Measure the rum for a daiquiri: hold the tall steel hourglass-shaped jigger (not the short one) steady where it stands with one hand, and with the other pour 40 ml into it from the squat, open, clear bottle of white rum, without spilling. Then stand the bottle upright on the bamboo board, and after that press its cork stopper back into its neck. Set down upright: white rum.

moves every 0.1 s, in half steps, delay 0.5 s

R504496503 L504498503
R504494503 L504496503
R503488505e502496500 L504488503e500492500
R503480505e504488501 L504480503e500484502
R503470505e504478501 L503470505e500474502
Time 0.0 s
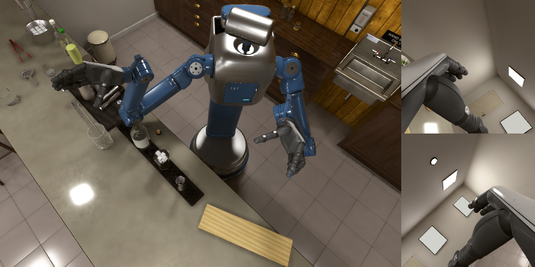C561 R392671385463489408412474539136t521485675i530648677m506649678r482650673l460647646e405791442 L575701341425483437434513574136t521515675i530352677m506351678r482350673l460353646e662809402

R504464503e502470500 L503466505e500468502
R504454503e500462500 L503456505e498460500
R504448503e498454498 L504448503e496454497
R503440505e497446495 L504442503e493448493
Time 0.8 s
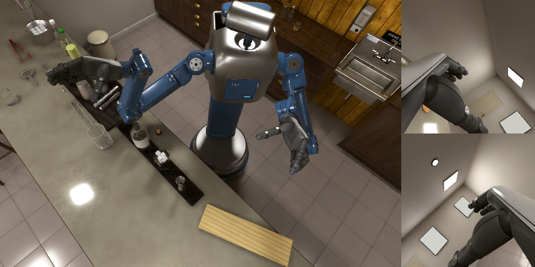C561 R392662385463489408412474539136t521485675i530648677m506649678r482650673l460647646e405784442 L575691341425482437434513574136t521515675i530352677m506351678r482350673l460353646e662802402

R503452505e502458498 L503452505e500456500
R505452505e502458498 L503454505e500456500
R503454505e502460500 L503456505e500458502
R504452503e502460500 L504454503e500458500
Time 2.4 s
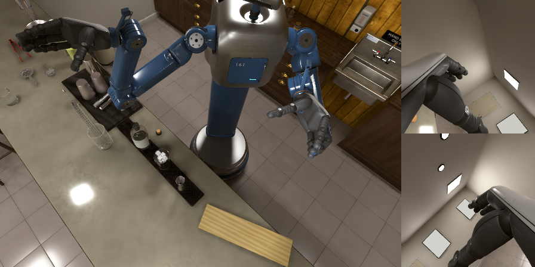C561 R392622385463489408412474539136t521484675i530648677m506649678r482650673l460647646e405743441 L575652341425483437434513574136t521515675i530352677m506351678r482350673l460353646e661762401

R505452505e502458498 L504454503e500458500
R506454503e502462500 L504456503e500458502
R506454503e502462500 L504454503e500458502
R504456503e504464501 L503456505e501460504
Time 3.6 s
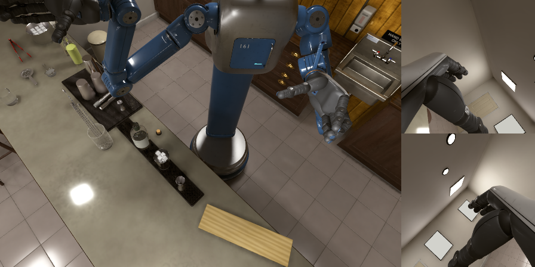C561 R392599385463489408411474539136t521484675i530648677m506649678r482650673l460647646e405720442 L575629341425483437434513574136t521515675i530352677m506351678r482350673l460353646e662738402

hold
Li499500500m500505500r500501500
Li497500500m500533496r500522502l501507503
Li494500500m501572470r501561488l503538509
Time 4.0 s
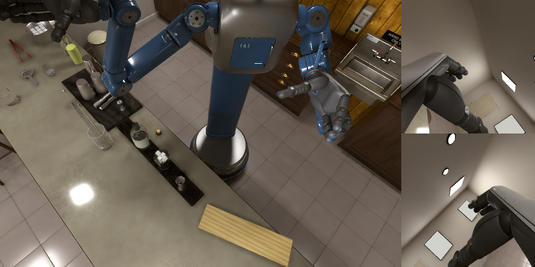C561 R392598385463489408411474539136t521484675i530648677m506649678r482650673l460647646e405719442 L575628341425483437434513574136t521515675i530352677m506351678r482350673l460353646e662737402

Li493500499m502573443r503587448l509581487
Lm503546439r503565425l509582448
Lm502516464r502527438l505548435
L503496505r501503472l501510458
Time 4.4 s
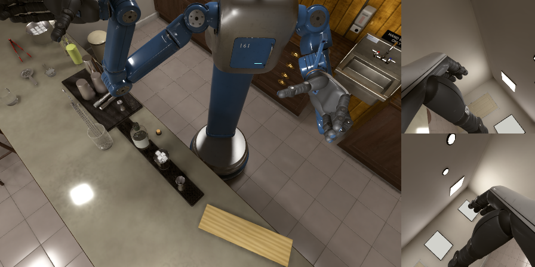C561 R392598385463489408411474539136t521484675i530648677m506649678r482650673l460647646e405719442 L575628341425483437434513574136t521515675i529352677m506362678r482356673l460355647e662737402

Lm500502492l501498482
Rt500501500i500499500m500499500r500499500l500499500 L504498503t500499500i500499500r501500498l501498493
R504502501t500504501i500496501m500496500r500496500l500497502 L496506491t500496501i500503500
R500512498t500504501i500495501m500495500r500495500 L486514479501502496500t500493501i500506500
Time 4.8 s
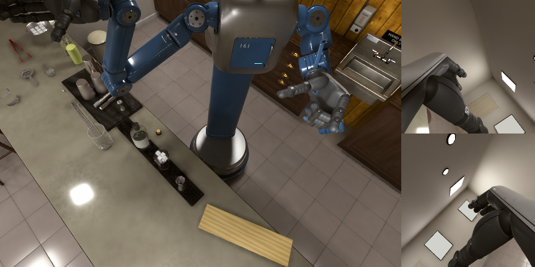C561 R392598385463489408411474539136t521484675i530648677m506649678r482650673l460647646e405719442 L575628341425483437434513574099t521516675i522356678m508435617r485443610l469445616e662737402

R496532489500502500500t500505501i500496501m500495500r500495500 L476536479503506493500t500491501i500509500e506510511
R491550482t500506502i500497501m500500501l500498501 L471560490506508489500t500489501i500509500e516518523
R489568473500504500500t500502500i500499500m500499500r500499500l500502499 L465584501509508487500t499489500i499510500e520530534
R488582469500504500500t500502501m500499500r500499500l500499500 L462594509509510485500t499489500i499510500e521532539
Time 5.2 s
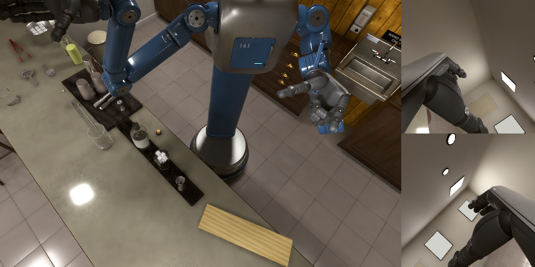C561 R392598385463489408411474539136t521485675i530647677m506649678r482649673l460646646e405719442 L575628341425483437434513574096t522515675i522356678m508438606r486443595l470445585e662737402

R486592467500506500500t500508502i500497501m500496500l500499501 L460600515509512483500t500490500i500511500e523530539
R483598464500506500500t500499500i500501500m500499500 L460600517509512483500t500490500i500511500e523526539
R483600462500506500500l500498501 L460598517509512483500t500489500i500511500e522522535
R481600462500504500500i500501499l500499500 L461598513509512483500t500490500i500505500e520516532
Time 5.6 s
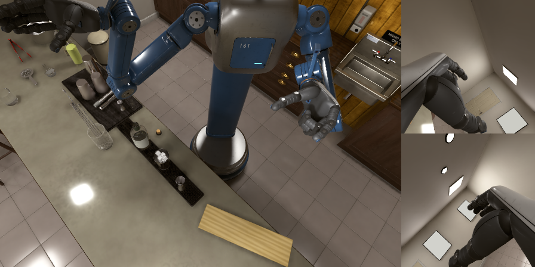C561 R390609381462489408412474540130t522492677i530642679m506645678r482643673l460644648e411730445 L567641337421491440439514578076t522501677i522370678m508438605r486443594l470444585e664741406

R486598465500504500500t500498499 L460598509511512484500t500490500i500505500e517514526
R491596472l501500500 L458598504512512482500t501500500e513510519
R503596484498498500500l501498501 L457598502510512482500t501493499i501513499m500500498r499499497l501500498e510508514
R513596498496494499500 L457598500509510483500t500500499i500502500m501500500r499500500l501500500e506506511
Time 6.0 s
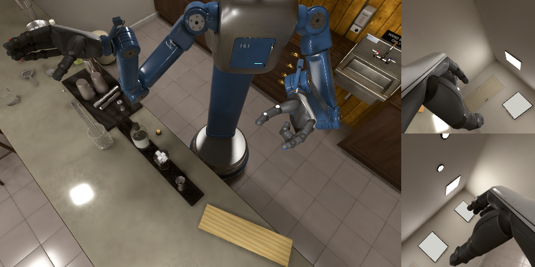C561 R385629373458490410414473543128t522493678i530642679m506642678r482643673l460642648e423749454 L558662339416504446447516583056t521488677i521384678m508438605r486443594l470444585e668747415

R525596517494490499500l500499501 L455596501509510483500t500496500m500500501e503504507
R537594530492488498500 L455594501510512482500r500500501l500500501
R544594537490484498500l500501500e597552598 L455596501510512482500
R548592538488484498500l500502499e600542603 L455596501509512483500
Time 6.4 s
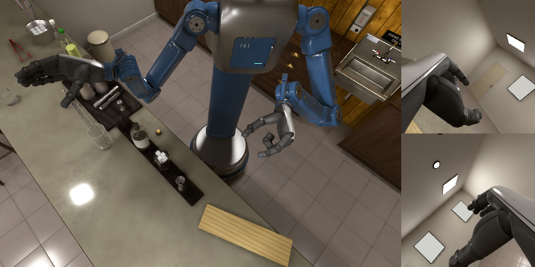C561 R383648367457490410415473544130t522491677i530642678m506642678r482643673l461642648e433759462 L549681340414516452454515588047t522482677i521389678m508438605r486443594l470444585e670750419

R548594538489482496500e602532605 L455598500509510483500
R546594537491484496500e584516616 L456596498511510484500
R543594539493484497500e550494634 L454598497512512482500
R543594541496484497500e549486626 L453596499510512482500
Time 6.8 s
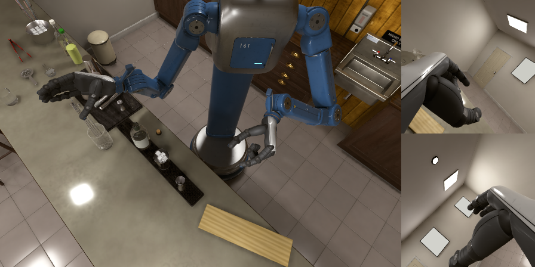C561 R390671370465485407411475537130t522491677i530642678m506642678r482643673l461640649e454774484 L538705340413531462464514592042t522477677i521390678m508438606r486443594l470444585e670752422

R540594544501486494500e567488607 L453596499510510482500
R540592544505486493500e576486592 L453596499509510483500
R542590545510488492500e568478591 L454594497509510483500
R540592546512490490500e556470590 L456596498510510482500
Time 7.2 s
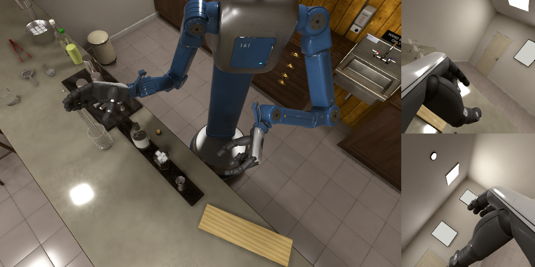C561 R399688377474480405407479529130t522491677i530642678m506642678r482643673l461642648e469778503 L529724339414541470472511595042t522477677i521390678m508438606r486443594l470444585e668753422

R538592548514490489500 L454596497509510483500
R536592548514490489500 L452596497509510483500e457498479
R534590547516490491500 L449594498507508487500e452500483
R532592547518490491500e517448583 L450592496504506489500e449506490
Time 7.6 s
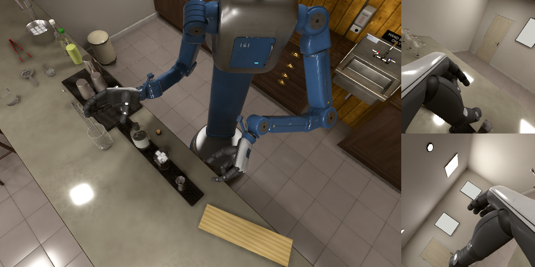C561 R407708386483483403403483520130t522491677i530642678m506642678r482643673l461642648e483776527 L519746339418553480481507598042t522477677i521390678m508438606r486443594l470444585e663753419

R528592546520490490500e494442582 L454586497e449516502
R521592547524492490500e483442578 L458574498501500496500
R518592544528492493500e464440572 L469554500
R514592543532494494500e444438569 L480532500
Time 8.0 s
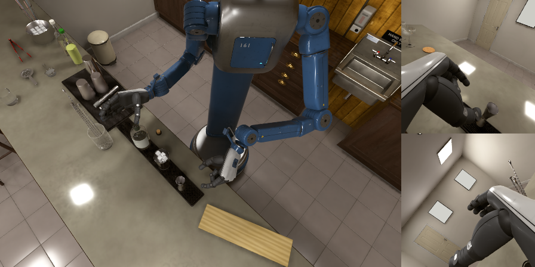C561 R415728395488494401401489512130t522491677i530642678m506642678r482643673l461642648e496769545 L508767339423563491489502599042t522477677i521390678m508438606r486443594l470444585e656754416

R510590543532494494500e433438560 L492512498
R509588540534496494500e427442551 L498502500
R505576536529496495500e425448541
R505562529525496497500e423452530
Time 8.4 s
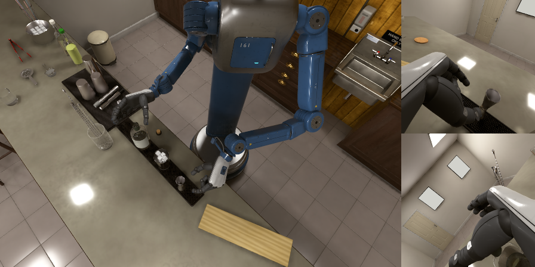C561 R420751406495512401400495505130t522491677i530642678m506642678r482643673l461642648e498755565 L498786338426567494492500600042t522477677i521390678m508438606r486443594l470444585e644757416

R504544521519496498500e439464519
R506528513513498498500e460478509
R505512507e475490503
R503502505e484496501
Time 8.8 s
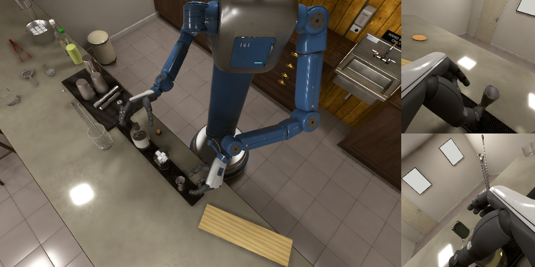C561 R421771414498533406400498502130t522491677i530642678m506642678r482643673l461642648e487743576 L497788338426567493491501600042t522477677i521390678m508438606r486443594l470444585e643758417

Re490500500
hold
hold
hold
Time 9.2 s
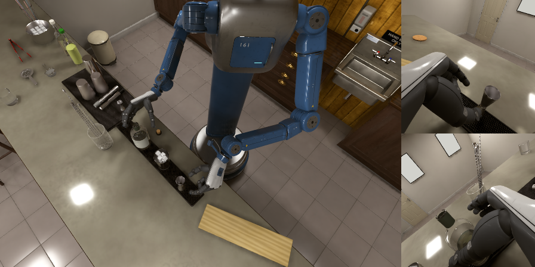C561 R422778417499541409400500500130t522491677i530642678m506642678r482643673l461642648e480739578 L497788338426567493491501600042t522477677i521390678m508438606r486443594l470444585e643757417

R504496503 L501496504
R505494505 L503494505
hold
hold
hold
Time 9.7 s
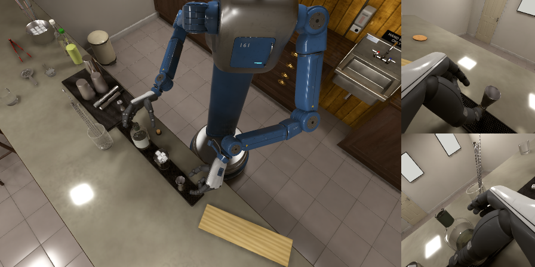C561 R422779417500542409400500500130t522491677i530642678m506642678r482643673l461642648e479738579 L497788338426567493491501600042t522477677i521390678m508438606r486443594l470444585e643758417

hold
R502504498t500503500i500497500m500498500r500497500l500498501 L497502504
R502512492t500505500i500495500m500496500r500495500l500496502 L493508507
R501526484i500495500m500496500r500495500 L484518509
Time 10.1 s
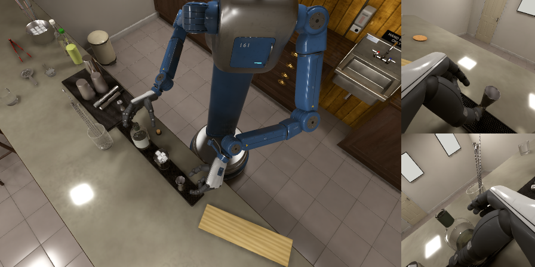C561 R422778418500542409400500500130t522491677i530642678m506642678r482643673l461642648e479738579 L497788338426567493491501600042t522477677i521390678m508438606r486443594l470444585e643758417

R502538478t500504500i500496500m500495500r500495500 L476526510t500497500i500502500
R501548472t500503500i500497500m500495500l500497501 L466532508t500494500i500505500
R502552470t500504500m500499500 L460534507t500494500i500505500
R502550470t500512501i500494501m500498500e499538461 L461534503t500495500i500505500
R503544474t500501500i500498500m500498500r500498500l500502499e496530467 L465530501t500496499i500504499
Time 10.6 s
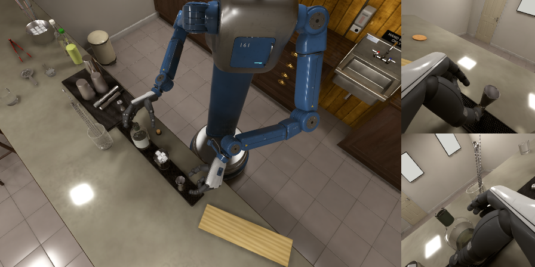C561 R422780416500542409400500500122t522495677i530638678m506640678r482639673l461640650e480740577 L496789339426567493491500600042t522477677i521390678m508438606r486443594l470444585e641759418

R501530484502500500500t500502500i500496500m500495500r500495500l500500501e497522475 L477520502t500487498i501513498m500500497r500499497l500500497
R502518492t500501499m500495500r500495500l500496502 L487512502t499498500i499503500m501500500r500499500l501500500
R504506499t500502500i500496500m500495500r500495500l500496502 Lt499498501i499503501m500500501r500500501
Rt500503500i500496500m500495500r500495500l500499500 L501498504t499498501i499503501
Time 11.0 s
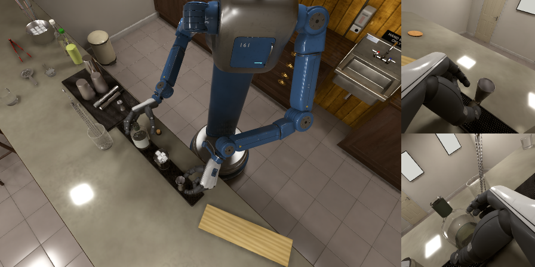C561 R422789411500541409400499500115t522499677i530634678m506635678r482635673l461636651e483748571 L489796339426567494492500600035t522473677i522394678m508438606r486443594l470444585e635761419

Rt500504500i500496500m500495500r500495500l500501500 Lt500492500i500509500
Rt500503500i500496500m500495500r500495500l500497501 L502498502t500490500i500511500
Rt500503500i500496500m500495500r500495500l500495502 Lt500489500i500511500
Rt500504500i500496500m500495500r500495500l500497501 Lt501492498i501509497m500500499r500500499l500500499
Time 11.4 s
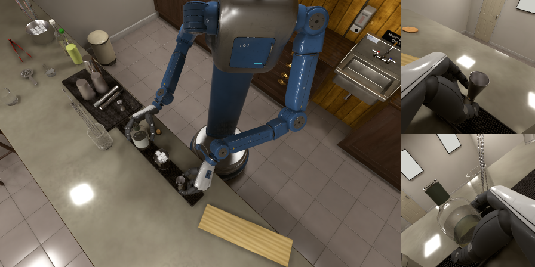C561 R422797406500542409400500500105t522504677i530630678m506631678r482631673l461636652e484753566 L483801339426567493491500600021t522463676i522403677m509438604r486442592l470444583e628762421

Ri500496500m500495500r500495500l500496501 Lt502482494i503519493m500500496r500500496l500500496
Rt500503500i500496500m500495500r499500500l500495500 Lt502479492i504521492m500501495l501500496
Rt500503500i500496500m500501500r500501500l500494500 Lt502478493m500500495r500500496l501499496
Rt499504500i500496500l500495500 Li503520493m500500495r500500496l501499496
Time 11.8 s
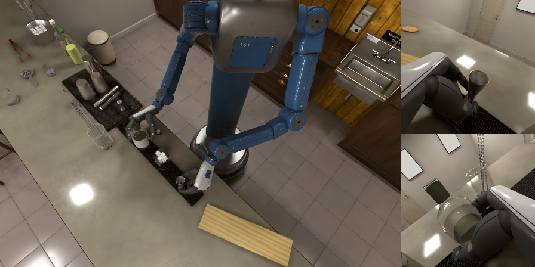C561 R422797406500542409400500500096t522508677i530625678m506625678r483625673l461632653e484753566 L483801339426567493491500600014t521458677i522408678m509439605r486443594l470445585e628762421

Ri500501500l500495500 Lt503478492i503521492m500500495r500500496
Rt500505500i500497500m500497500r500499500 Lt503477492i503523492m500500496r500499496l500499497
Rt501516499i500491499m500494499r500498500 Lt503476492m500500496r500499496l500499497
Rt502527497i500484499m500491499r500496500 Li504524491m500500496r500499496l500499497
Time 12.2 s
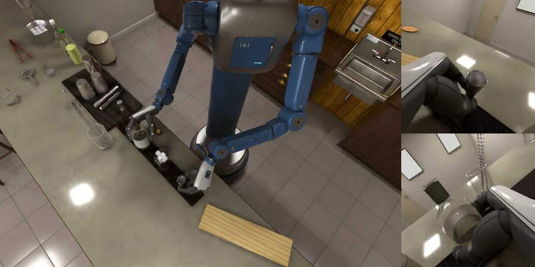C561 R422797406500542409400500500086t522512677i530619678m506620678r482621673l461624655e484753566 L483801339426567493491500600002t522451675i523417677m509439602r486443590l470444581e628762421

R502496502t502529496i500483498m500491498r500496500 Lt503475491i504525490m500500496r500499496l500499497
R502492502t502530496i500482499m500489499r500496500l500499500 Li504524490m500500496l500499497
R502484502t502530496r500496500l500497500 Lt503476492m500499497r499498498l500499498
R502472498500498500500i500482498 Li504523491r499498498l500499499
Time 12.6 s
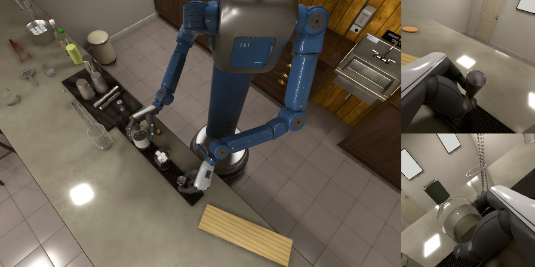C561 R422797406500542409400500500085t521514677i530619678m506621678r482622673l461618655e484753566 L483801339426567493491500600002t521451675i522417677m509438596r486443586l470443577e628762421

R505458493500496502500m500489498 Lm500498498
R508446481501492506500e439486500
R512432470504488511500e418482494
R515424454505484515500t505531496r500496500e394480481 Lt501487495i502513495r500499499
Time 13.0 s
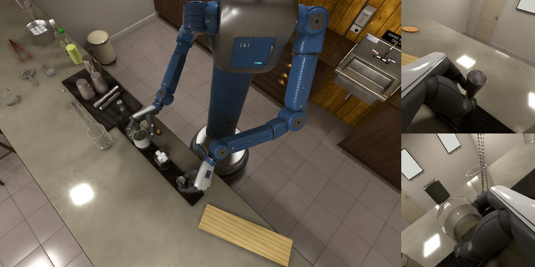C561 R422797406500542409400500500081t521516677i530617678m506619678r482621673l461617655e483753566 L483801339426567493491500600002t521451675i522417677m509438592r486442581l469442573e628762421

R518422440507480518500e380480469 Lt500493498i501507498r500498499l500500499
R518424428508476522500e365478451 Lt499509504i498489504m500502517r500503514l501504512
R519422420508472522500e353472437 Lt500501501i500497501m500502515r500504513l501504511
R522422419508472524500e350462424 Lt501494499i501504499m500501507r500502506l501501505
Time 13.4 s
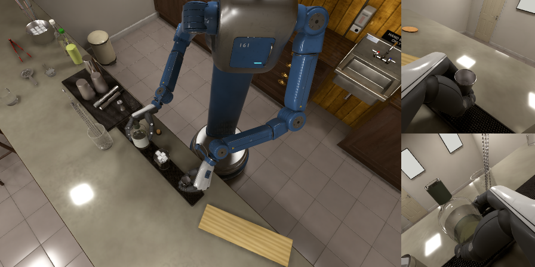C561 R423789403502543410400497497081t520516677i530617678m505619678r482620673l461615655e473750566 L483801339426567493491500600000t523442673i524426674m509436589r486440580l469441572e628762421

R522422419508472524500e351454416 Lt500505501i499496501m499500503r500500503l501500503
R523422423510474524500e359444408 Lm499500503r500500503
R523426425510474524500e368438401 Lm500500503r500500503l500500503
R523432425508472524500e381430400 Lm500500502r500500501l500500501
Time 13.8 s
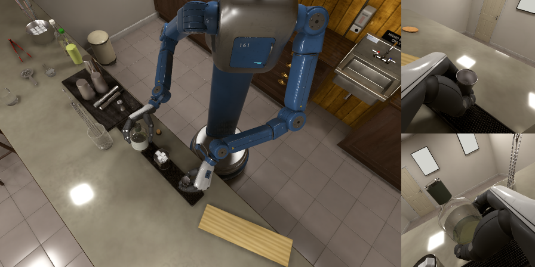C561 R426777391507548412402486484081t520516677i530617678m505619678r482620673l461615655e455747561 L483801339426567493491500600000t522443674i524424675m509437592r486440582l469442574e628762421

R520442427508472524500e389422397
R519460432508472524500t505531495i499483498r500496500e405420402
R520478441510474524500e420424409
R520500449510472524500e439432417
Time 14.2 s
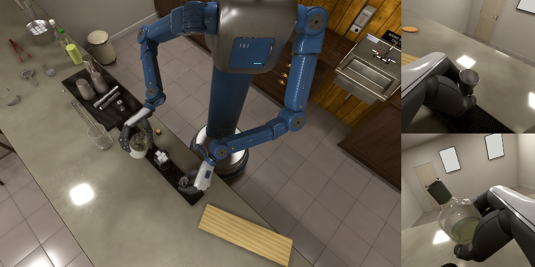C561 R431761372516556419412471463081t521516677i530616678m505619678r482620673l461615655e419735539 L483802339426567493491500600000t522449676i523418678m509438605r486443593l470445584e628762421

R519514455507472526500e452442423
R520530461507472526500t502532496e461448427
R521540463507472526500e469458427
R521544465510472524500e476464426
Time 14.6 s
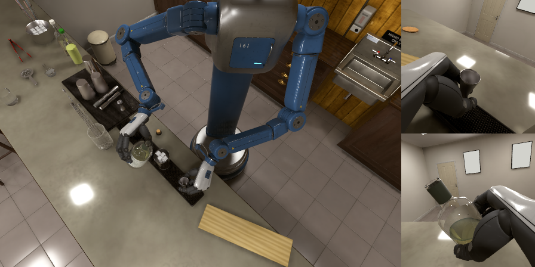C561 R435753358521563425425461446081t522516677i529616678m505619678r482619673l461615655e403724524 L483801339426567493491500600002t522451677i522417678m509438606r486443593l470444584e628762421

R519546465510472524500t501532496r501497499e481472427
R519544465510472524500e492492435
R521544465510472524500e501512441 L504496503
R523542468510472524500t500532496e507522444
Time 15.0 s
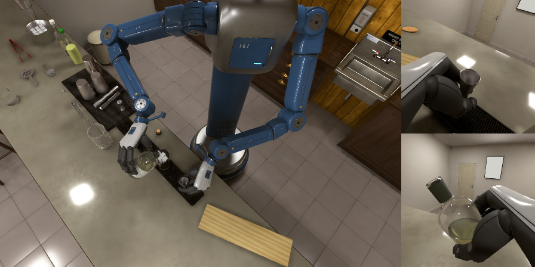C561 R440757347523571434445453431081t523515677i529616678m505618678r482618673l461615655e393711508 L483801339426567493491500600002t522451677i522417678m509438606r486443593l470444584e628762421

R523538468508474524500e507518442
R522534470506476523500
R519528473504478523500
R516520479501482525500
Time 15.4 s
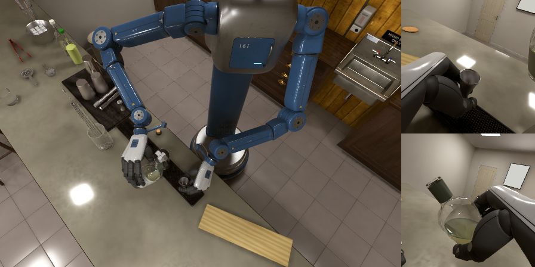C561 R444770338522581445473451417081t523515677i529616678m505618678r482617672l461615655e389707491 L483801339426567493491500600002t522451677i522417678m509438606r486443593l470444584e628762421

R513510484499486524500
R510500492497492524500
R505490497493496523500t499532496i501483499r500497500
R504486503492498521500
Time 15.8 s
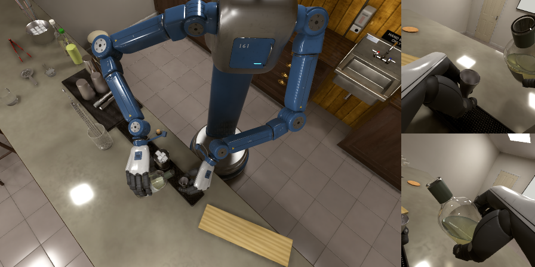C561 R447780331517587453497453412081t523515677i529616678m505618678r482617672l461615655e390708480 L483801339426567493491501600002t522451677i522417678m509438606r486443593l470444584e628762421

R503484505492500519500
R501484504495500517500
R502486502495500513500
R502488502496500509500
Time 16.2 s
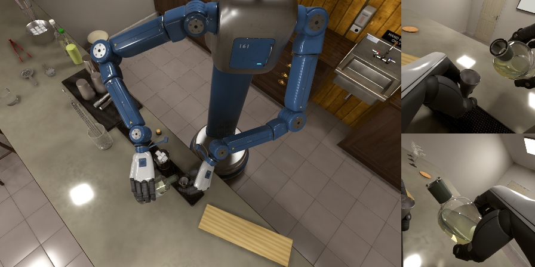C561 R448783327505589454512454412081t523515677i529616678m505618678r482617672l461615655e391709476 L483801339426567493491500600002t522451677i522417678m509438606r486443593l470444584e628762421

R503492505497500506500
R503492505499500504500
R503492505
hold
